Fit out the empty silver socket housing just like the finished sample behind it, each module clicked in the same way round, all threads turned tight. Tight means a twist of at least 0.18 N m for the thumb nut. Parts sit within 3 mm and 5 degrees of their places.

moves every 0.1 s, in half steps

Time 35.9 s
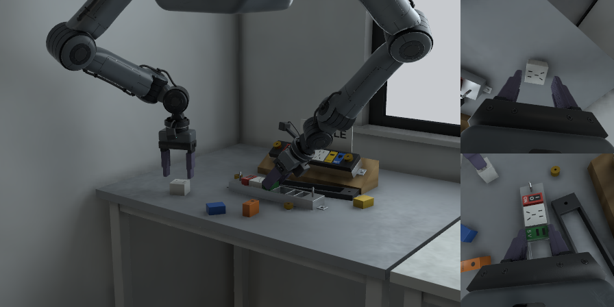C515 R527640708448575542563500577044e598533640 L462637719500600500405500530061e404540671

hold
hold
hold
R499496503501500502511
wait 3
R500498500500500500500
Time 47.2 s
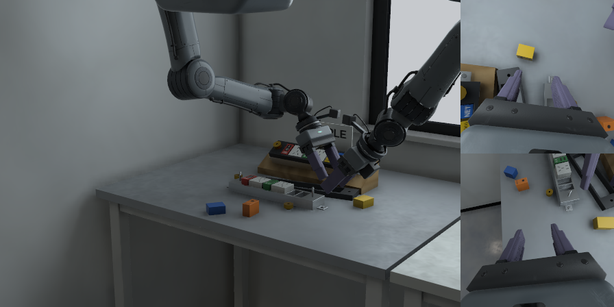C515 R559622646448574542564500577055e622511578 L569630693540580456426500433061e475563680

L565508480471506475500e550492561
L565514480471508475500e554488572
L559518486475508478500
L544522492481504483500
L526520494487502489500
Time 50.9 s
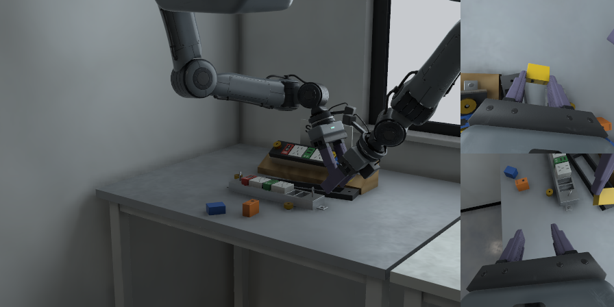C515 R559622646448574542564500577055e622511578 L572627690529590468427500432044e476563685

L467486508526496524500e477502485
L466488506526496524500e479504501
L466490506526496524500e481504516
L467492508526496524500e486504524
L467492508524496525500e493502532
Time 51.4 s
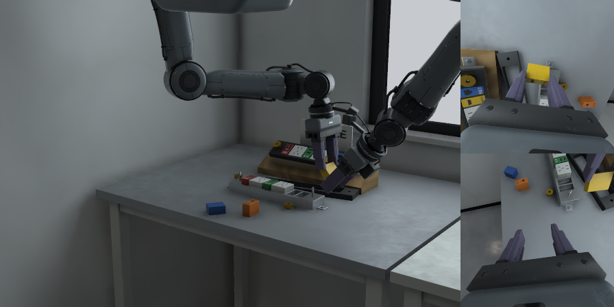C515 R559622646448574542564500577055e622511578 L562624692508599492430500429044e471564686

L465494507524496525500e499500533
L466494506524496525500e505498536
L465498507525496527500e511498535
L465500507525494527500e517496532
L466500506522494526500e522496529
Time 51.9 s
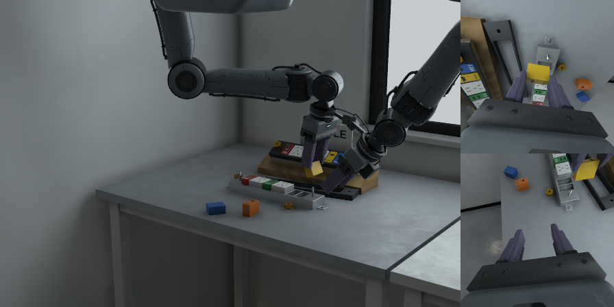C515 R559622646448574542564500577055e622511578 L552623694483597516433500426044e473563695

L466504506522496526500e524494525
L465510504522496526500e528492520
L465518504524496528500e532492516
L470526504521496524500e532492511
L481532504514498515500e526494505
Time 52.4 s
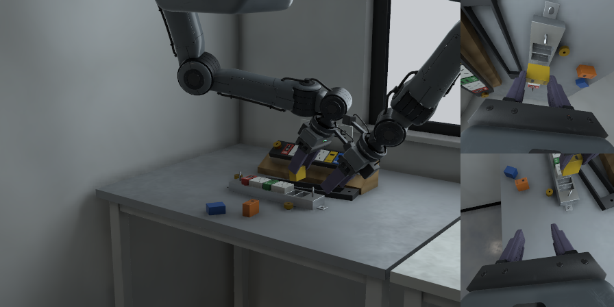C515 R559622646448574542564500577055e622511578 L543627695459585534436500423044e480561700

L490530503507498508500e517494501
L494516501502500503500
hold
hold
L502510499
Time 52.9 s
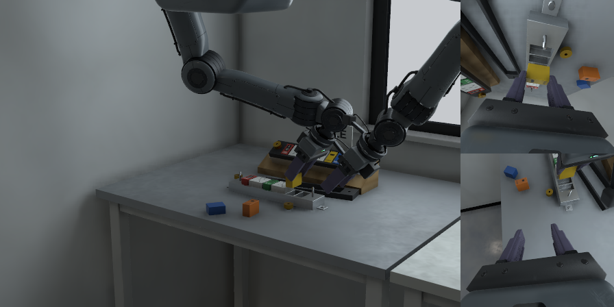C515 R559622646448574542564500577055e622511578 L542631696456582536436500423044e482561701

L503518498
L503520498
L502520499500500500500
L500516500
L500512500
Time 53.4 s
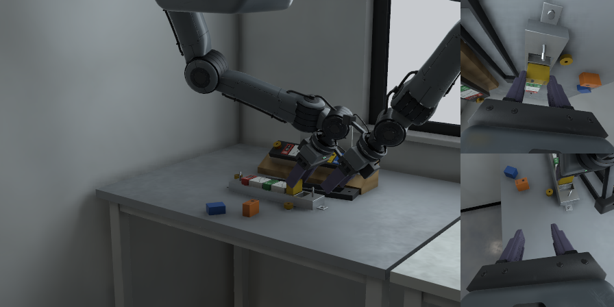C515 R559622646448574542564500577055e622511578 L542636696456582537436500423044e485560699

L500510500
hold
L502502499
hold
hold
L502508499
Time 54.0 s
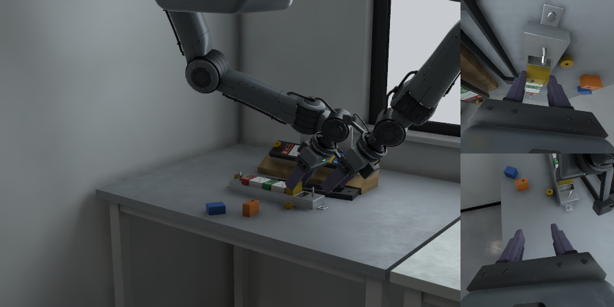C515 R559622646448574542564500577055e622511578 L542637696455582537436500423044e485560699

L502516499
L502520499
L502520499
L502520499
L502520499
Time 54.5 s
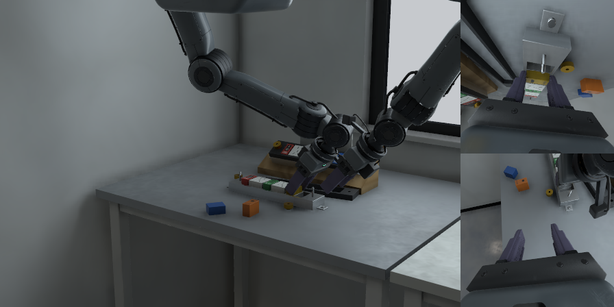C515 R559622646448574542564500577055e622511578 L542640696454581537436500423044e487560698

L502518499
L502516499
L500508500
L499500498
hold
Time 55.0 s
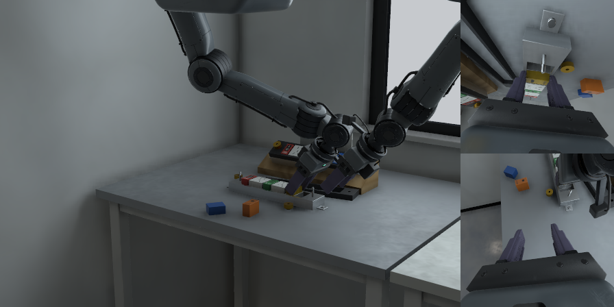C515 R559623646448574542564500577055e622511578 L542640696455582537436500423044e486560698

L502498499
hold
hold
L502498499500500500511
hold
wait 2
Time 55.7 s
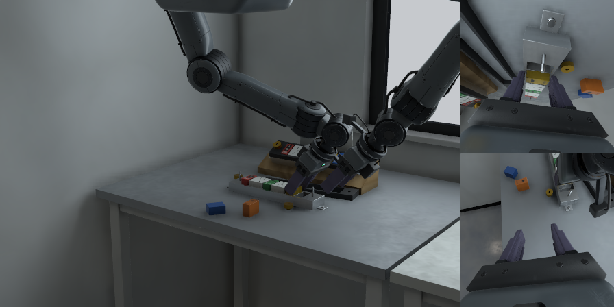C515 R559622646448574542564500577055e622510578 L542640696456582537436500423055e486560698

hold
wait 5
L498502501
hold
hold
hold
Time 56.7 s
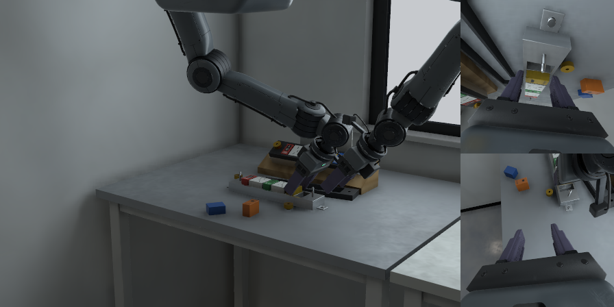C515 R559622646448574542564500577055e622511578 L542640696456582537436500423055e486560698

L490476494495500496500
L477454485492500491506
L453454476485500483500
L437464465479500476500
L428474461476500472500
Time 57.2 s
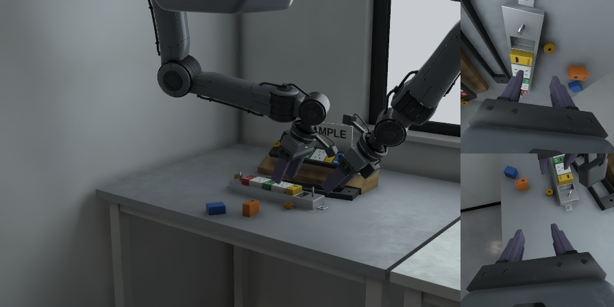C515 R559622646448574542564500577055e622510578 L531630689469592525436500423055e467563702

L431484462475500470500
L435492464475500470500
L437496465476500472500
L441498467475502473500
L446498472474504471500
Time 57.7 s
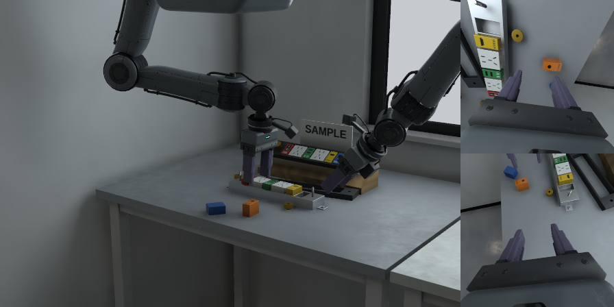C515 R559622646448574542564500577055e622510578 L514628680496600502435499424061e432559698

L452500475475506470500
L457500479476508472500
L464502486479510476500
L464504491480510477500e490450350
L466506494481512479500e524468384
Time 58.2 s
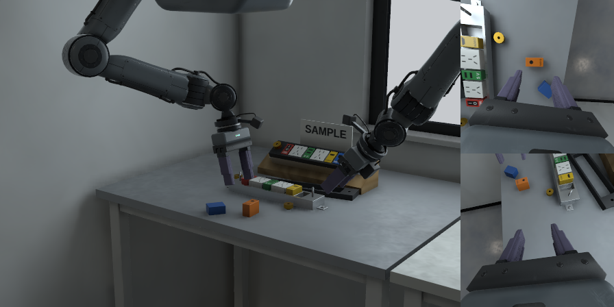C515 R559622646448575542564500577055e622510578 L504628676520596480429500430061e414545661

L468506498480514482500e545488415
L471506494477514481500e550510459
L474504495474516480500e532526511
L476506498474518480500e500534563
L476506503473520481500e473532604
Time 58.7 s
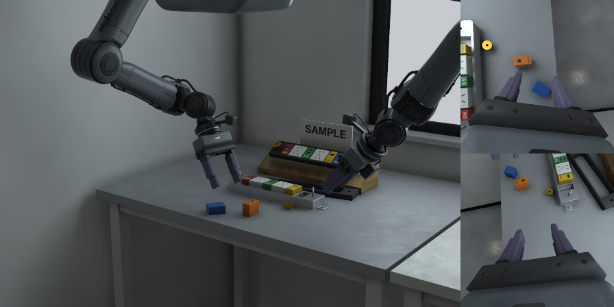C515 R559622646448574542564500577055e622511578 L496630674533584456419501441061e422547655

L477506504472522484500e467526622
L482508508472522484500e477520625
L483510510472522484500e489516623
L482510513471524487500e502512622
L482510513471524487500e516510621
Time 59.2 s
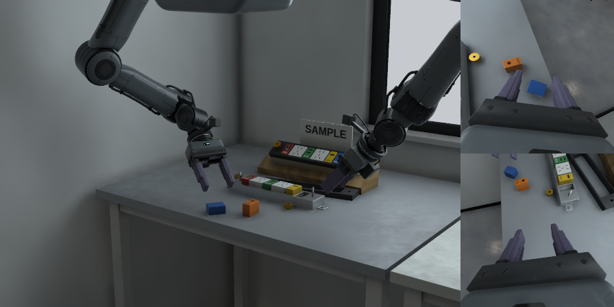C515 R559622646448574542564500577055e622510578 L491632676532563430409500459061e417552687

L485512514472524489500e527506624
L485514514474522492500e539502617
L487516513480516493500e543500588
L490516511486512496500e535502556
Le519502528
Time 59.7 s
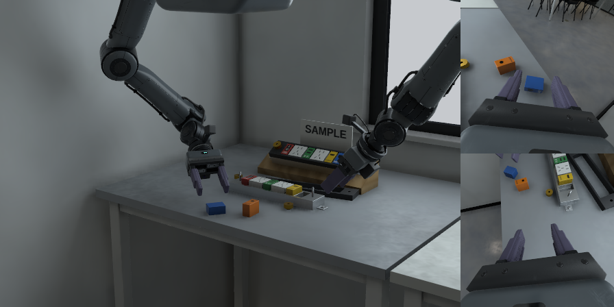C515 R559623646448574542564500577055e622511578 L488635679523547415404500474061e426553713

hold
hold
hold
L503520501e515502510
L504540500e530506519
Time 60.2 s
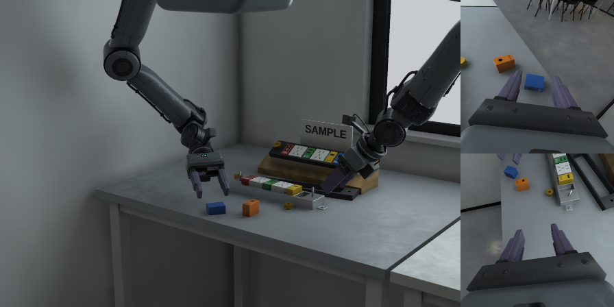C515 R559622646448574542564500577055e622510578 L488638679523547415403500474061e428553715

L504546500e537506523
L500540500500500500473e533506520
L498526501e521502516
L500514500e509500511
Le503498505
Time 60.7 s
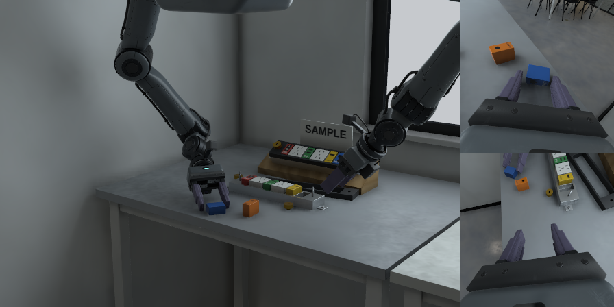C515 R559622646448574542564500577055e622511578 L488646679523547415403500474051e435554720

hold
hold
L500500500
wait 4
L506474503505498501500e466484509
L515450502511496503500e439470511
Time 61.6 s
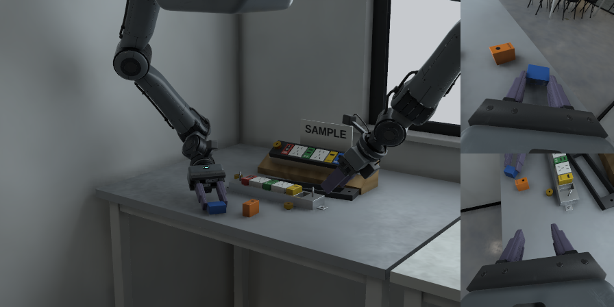C515 R559622646448575542564500577055e622511578 L489644679523548415404500473044e432553721

L528446504520492507500
L543452505528488509500e443480483
L551464507531486509500e459490478
L552474509532486511500
L550480510532486511500
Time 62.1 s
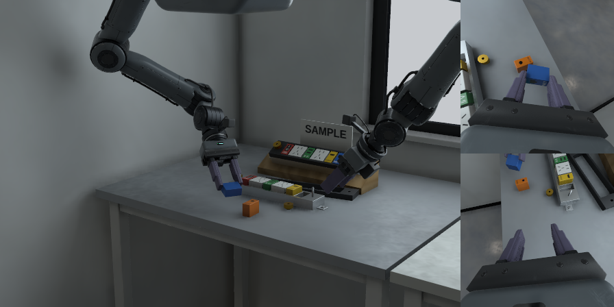C515 R559622646448574542564500577055e622511578 L500633681526570433407499464044e419548718

L550484510532486511500
L549488508531486514500e514520469
L550490510531486514500e529538423
L547494509532486516500e541548385
L545496508532486518500e554544382
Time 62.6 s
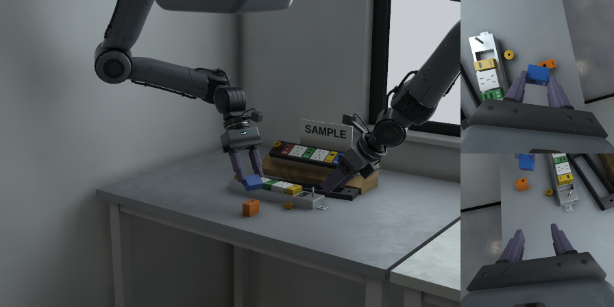C515 R559622646448574542564500577055e622511578 L514629684522589461413501451044e425555702

L543496510530486519500e560534404
L544496511530488519500e559524428
L546498510530488519500e552516451
L546498507528486520500e545512482
L545498508528486520500e545512517
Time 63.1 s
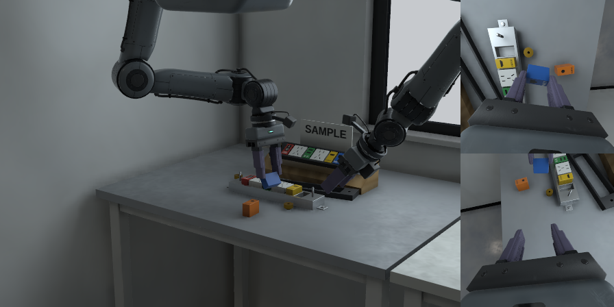C515 R559622646448575542564500577055e622510578 L526628687508599489420500440044e440561685

L543498510528488520500e551512539
L541500511528488523500e562512542
L543500510528488523500e574508538
L544502507525486522500e583504534
L543502510525486522500e590500526
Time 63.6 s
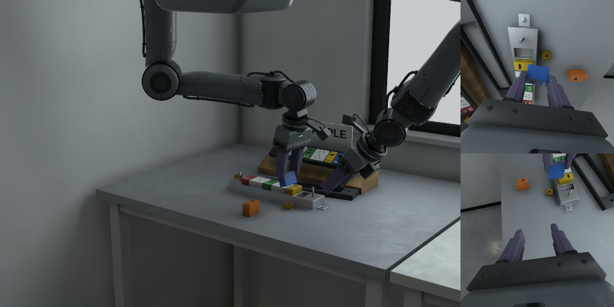C515 R559622646448574542564500577055e622511578 L537628690486598514429500430044e458564695

L542504508524486525500e595494518
L541506506523488523500e595490511
L533510504517490518500e578488503
L521512504512492512500e555488498
L508508502504498507500e528492500
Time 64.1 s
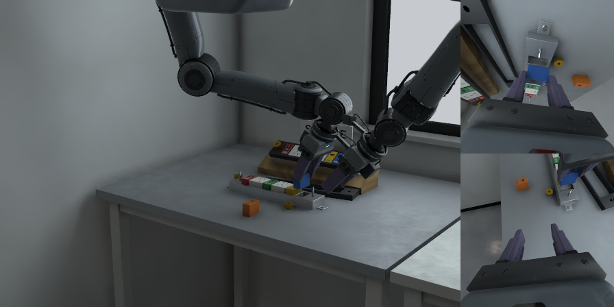C515 R559622646448575542564500577055e622510578 L547631691465589529437500423044e481562697

L503502501501500502500e507498500
hold
hold
hold
hold
L500510500
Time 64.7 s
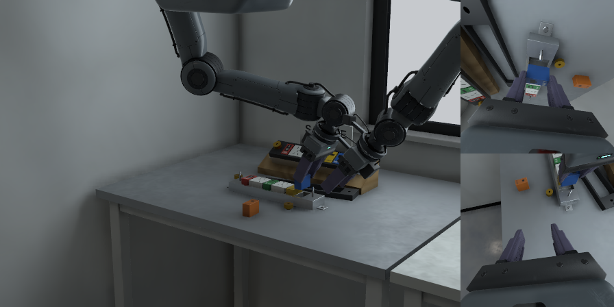C515 R559622646448574542564500577055e622511578 L547631692464589530436500423044e482561697

L500518500
L502520499
L500520500
L501516502500500500500
L501512502
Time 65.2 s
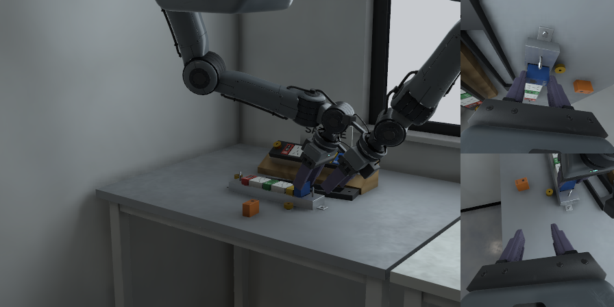C515 R559622646448574542564500577055e622511578 L547636692464588530437500423044e483561697

L502508499
L500506500
hold
L500502500
hold
hold
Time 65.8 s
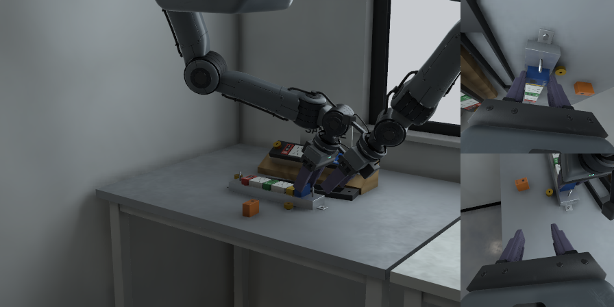C515 R559622646448574542564500577055e622510578 L547637692464588530437500423044e484561697

L500508500
L500516500
L500520500
L500518500
L500522500
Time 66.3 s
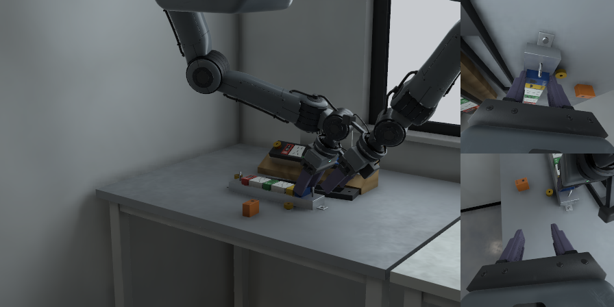C515 R559622646448574542564500577055e622510578 L547640692463588530437500423044e485560696

L500522500
L500518500
L498516501
L498508501
L498500501
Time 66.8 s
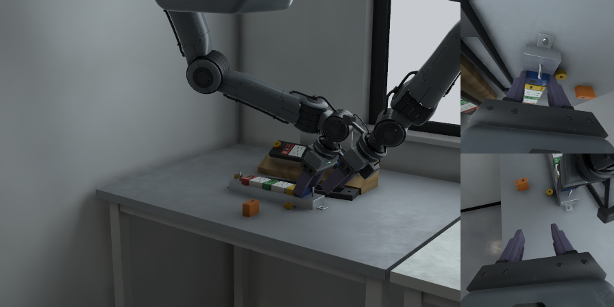C515 R559623646448574542564500577055e622511578 L547640692464588530437500423044e486560697

hold
L500500500
hold
hold
L500500500500500500511
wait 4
